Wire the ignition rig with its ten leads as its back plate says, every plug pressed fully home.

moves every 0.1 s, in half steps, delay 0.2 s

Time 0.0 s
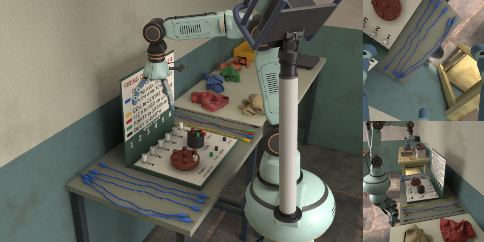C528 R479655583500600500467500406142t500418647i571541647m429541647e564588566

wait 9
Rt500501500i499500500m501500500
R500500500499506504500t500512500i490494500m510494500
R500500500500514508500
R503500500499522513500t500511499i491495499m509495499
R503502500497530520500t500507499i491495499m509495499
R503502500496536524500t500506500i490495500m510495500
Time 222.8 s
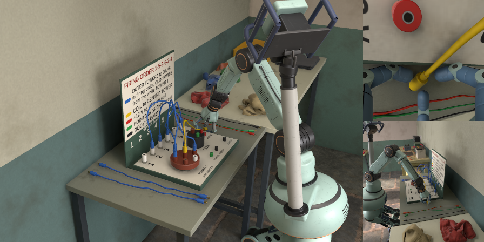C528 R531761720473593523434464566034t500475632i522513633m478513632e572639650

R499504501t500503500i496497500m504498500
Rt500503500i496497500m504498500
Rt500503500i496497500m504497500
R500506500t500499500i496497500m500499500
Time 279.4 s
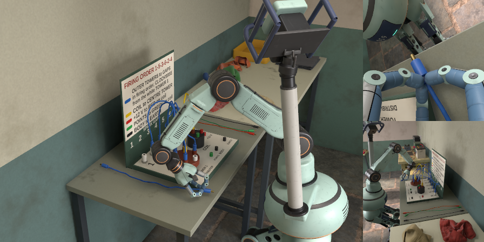C528 R523756584567574505426567495005t500492630i511505632m490503632e539646593

R500482500i489495493
R497464494t500504498i488495492m512495492
R485450475499500501500t500504498
R472446451496498504500m513495491
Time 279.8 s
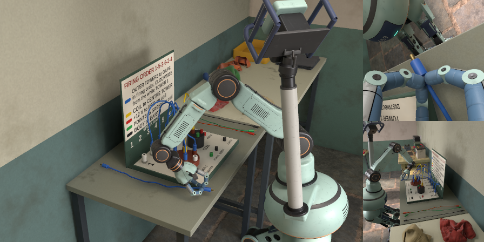C528 R523755584567574505426567495004t500493629i511504632m490503632e539645593

R462444433489494514500i488495491
R459446424482492524500t500505498i487494490m514495490
R458444417476490533500t500504498i487495491m513495491
R455446414474488536500t500505498i487494490m514495490
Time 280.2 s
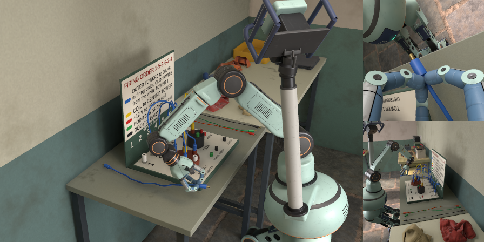C528 R516742572561580502421560489003t500494629i511504633m490503633e544640590

R453446413474486539500t500506497i485493488m516494488
R452442414475484540500t500507496i484492487m517493486
R458432431477484541500i483492486m518492486
R470426462478486543500t500507496m518492485
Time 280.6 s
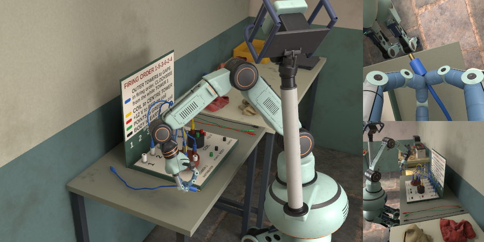C528 R507732556541591493411538474003t500494629i511505633m490503633e552632587

R499436524478486543500
R527454579479484544500t500504498i487494490m514495489
R541468607482484544500i486493490m515494489
R546478611485484544500
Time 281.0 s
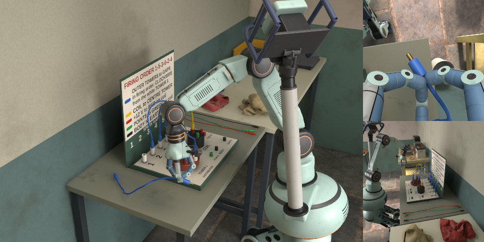C528 R501717551509597479409499458002t500495629i510505633m490503633e566622591

R544484610487484545500t500505497i485492488m516494487
R543488611489484545500t500507496i483492486m518493485
R540492611491484544500i482491485m519492485
R537498608494486544500
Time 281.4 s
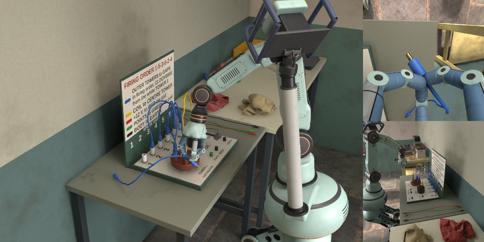C528 R510712574479592466421464450002t500495629i510505634m490503634e595612603

R534506611494486544500
R533514613495488543500
R524518610496492533500
R517524603500494520500
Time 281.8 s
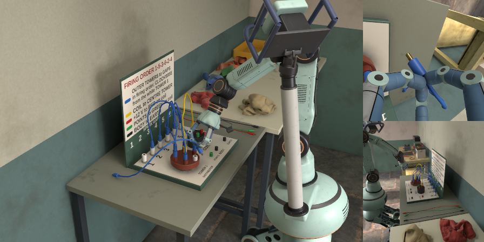C528 R516711595457580458440440447002t500495629i510505634m490502634e610611599

R508532592500496508500
R500536581500498503500
R485540558
R477544536t500507496i483492486m518493485
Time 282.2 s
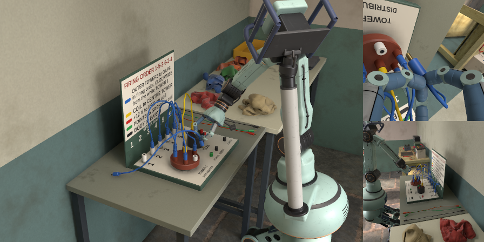C528 R520717619445571455454430446002t500495629i510505634m490502634e599611601

R473542522t500506497i485493488m516494487
R478534514t500505498i486493489m515495489
R487520507
R496508501t500505497i485493488m516494488
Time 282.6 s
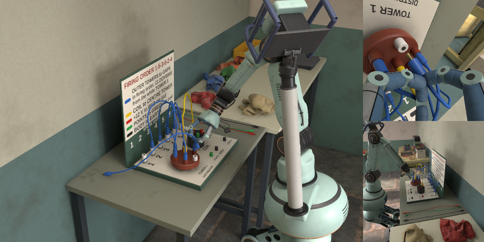C528 R516725627446571455454430446002t500495629i510505634m490503634e588615612

Rt500506496i484492487m518493486
Rt500507495i482491485m519492484
Rt500508495i482490484
hold
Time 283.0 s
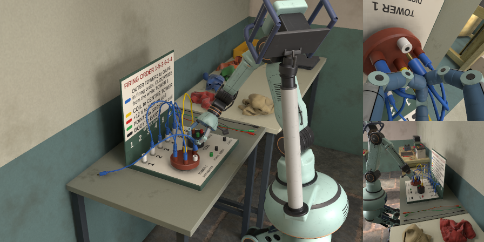C528 R515727627446571455454430445002t500495629i510505634m490503634e586616614

hold
Rt500507496i483491486m518492485
Rt500505498i486493489m515494489
R500502500497500503500
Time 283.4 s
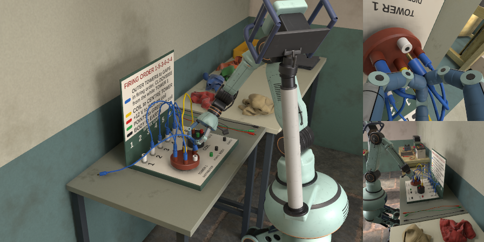C528 R515727627446571455454430445002t500496629i510505634m490503634e586616614

R503508500492500511500m516494488
R506512500488500519500t500505497i485492488
R506514500488500521500t500506496i483491486m518492486
R504512499490500519500t500507495i482490485m519491484
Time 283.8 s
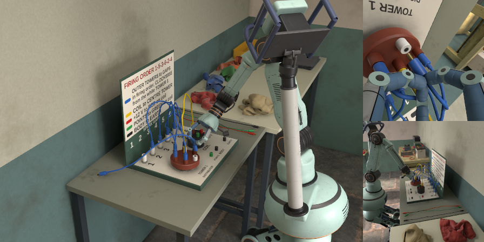C528 R515728627442566452458425448002t500496630i510505634m490503635e585617616

R503510500495500511500t500508495i481490484m520491483
R499508501
R496508499
R494508500
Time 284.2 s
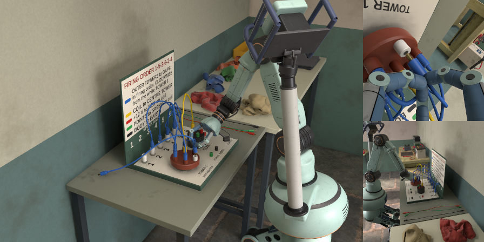C528 R515730627435556449467418452001t500496630i510505635m490504635e581620622

R494506500
R494506500
R499506499
R503506500
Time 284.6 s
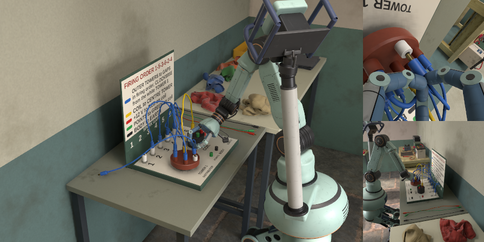C528 R514731627435556449467419452001t500497630i510505635m490504635e580621623

R504504501
R504504501
Ri481489483
Rt500507495m521490482
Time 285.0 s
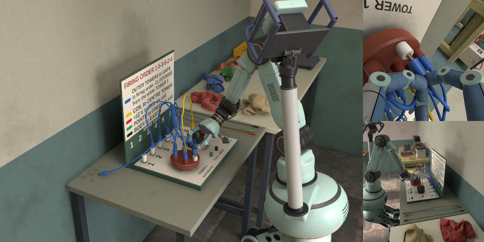C528 R514732627435556449467418452001t500497629i510506635m490503635e579621624

hold
hold
hold
hold
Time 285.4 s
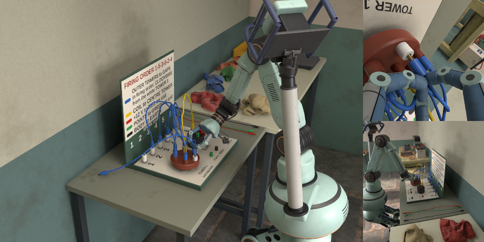C528 R514732627435556449467418452001t500497629i510506634m490503635e579621624

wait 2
R503506500
R504510499
R504512499
R504512499
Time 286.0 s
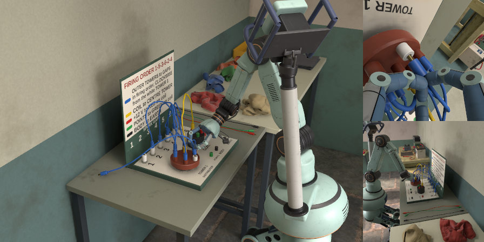C528 R514732627435556449467418452000t500498629i509506634m490503635e579621624

hold
R503508500
hold
hold
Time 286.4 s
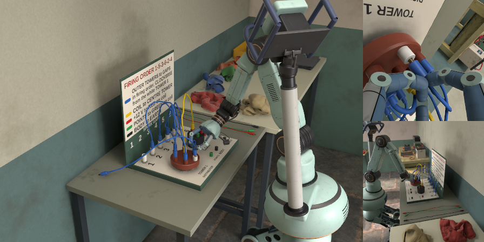C528 R515733626435556449467418452000t500498629i509507634m489503635e579622625

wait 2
R500502500t500505496i483488485m520491483
R500500500t500499499i490492490m513495489
Rt500490502i500498496m502502495
R499500501499502499500t500486504i505501499m497505498
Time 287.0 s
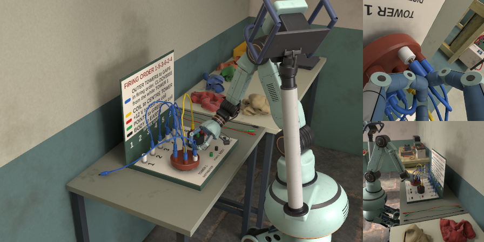C528 R515733626435556449467418452000t500498629i509507634m489503635e579622625

R499500501498506493500i506502499m496506498
R499502499498510490500t500490504i505503499m496505499
R497502494498512487500i503502500m497503499
R496500496500512486500t500498501i501501501m498501500
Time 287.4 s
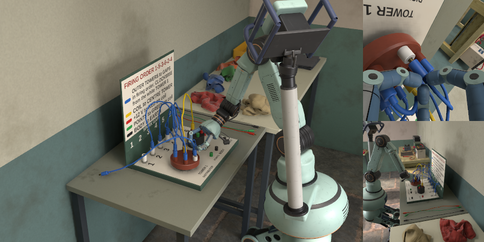C528 R515733627435557450465419453013t500486631i512507633m487508633e579621624

R496500496498514484500t500500501i499500501
R496502496498514484500
R496502496500512486500m500498501
R494502497500510489500t500503499i495497497m503496498
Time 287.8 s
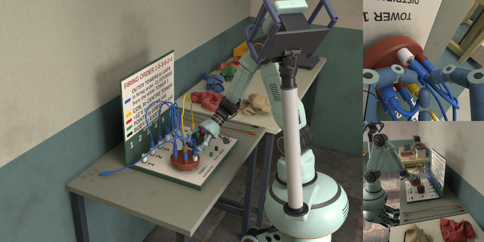C528 R514733626437563454454422457020t500482633i515509633m485511632e581619620

R494500497t500504498m504496497
hold
hold
hold
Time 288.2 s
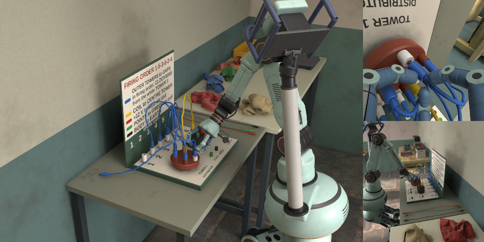C528 R514734626439568459444427461018t500482632i514508632m485510632e583617617

hold
hold
hold
hold
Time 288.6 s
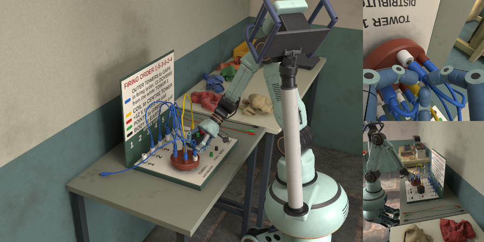C528 R514734626439568459444427461015t500483631i513507632m487509630e583617616

hold
R494502494
R493502493
R493502493
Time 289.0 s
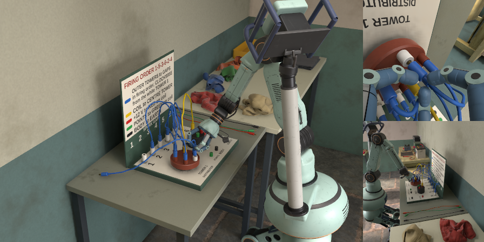C528 R514734626439568459444427461015t500483631i513507632m487509630e583617616

hold
hold
R500506497492500514500
R504508499486500526500
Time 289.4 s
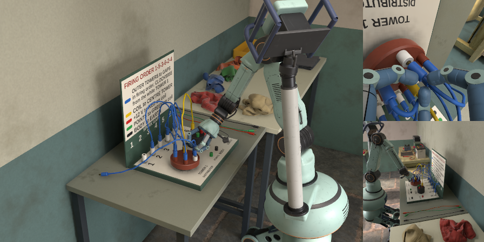C528 R514734625439568459444427461015t500483631i513507632m487509630e583617616

R503510500489500520500
R500510500
R499512499i496498497m501497499
R499514499t500500501i496497497m502496499
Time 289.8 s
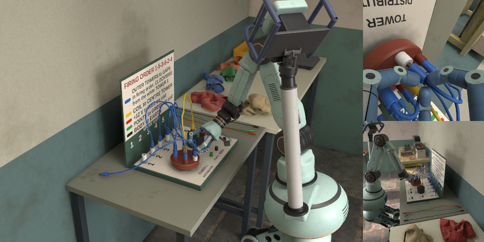C528 R515734625432558455453419466013t500486629i512507632m488510630e580620622

R497516500t500501501i495496497
R497518500500502500500m504495497
R497520500t500501501i493494496m505493496
R497520500t500501501m506492495
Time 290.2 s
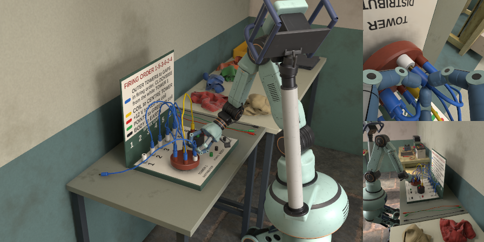C528 R515736625431557455454418466013t500488628i512509631m487511631e579621623

Ri491493494m508491495
Rt500500502i489494493m509489494
Rt500500502i488494492
Rm510488493
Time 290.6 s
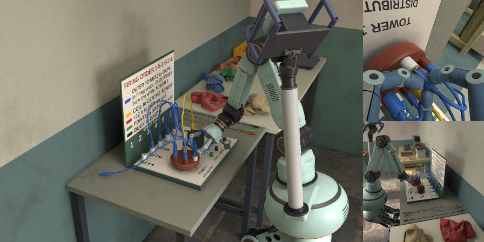C528 R515737626431557456454418466014t500491626i514507632m486514632e578622625

Rt500501501i487493491m511488492
R500512500497500503500i486493490m512487491
R504514501496500504500t500502501
R504516501i485492489m513486491
R503518500t500502500i484493488m514485489
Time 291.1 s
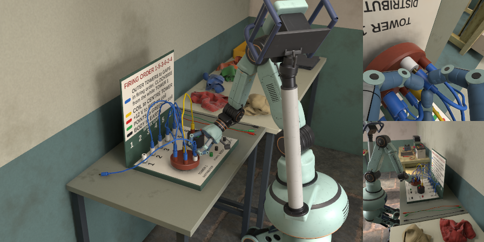C528 R515737626430556456455417467013t500492626i514507633m486514632e578622625

R500520500t500502500i483492487m515484488
R500522500
R500524500t500501501
R500524500i481495488
